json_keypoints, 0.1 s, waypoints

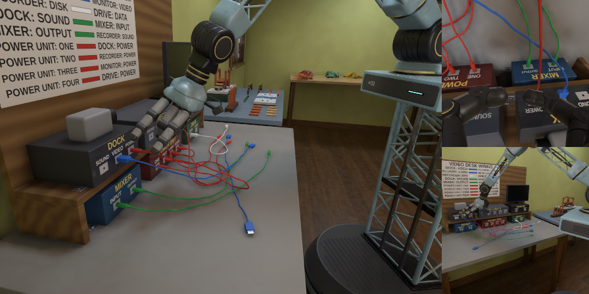R 901 159 175, 44 -5 -90, 38 91 14, 19, tips 0 -23 157, 30 122 159, 0 20 160, -30 123 158. Camera 847 884 421, -12 -93 -35, -99 12 2
{"arm": {"points": [848.3, 164.3, 282.5, 893.4, 140.8, 172.1, 908.4, 176.9, 177.6], "thumb": [0.0, -22.5, 157.4], "index": [30.3, 122.4, 158.7], "middle": [0.0, 20.2, 159.9], "ring": [-30.3, 123.4, 157.8]}}

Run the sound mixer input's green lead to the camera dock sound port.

{"arm": {"points": [811.7, 145.9, 270.0, 850.7, 114.9, 159.1, 871.2, 147.6, 164.0], "thumb": [0.0, -22.8, 157.6], "index": [30.3, 123.9, 157.4], "middle": [0.0, 19.7, 160.1], "ring": [-30.3, 124.2, 157.1]}}
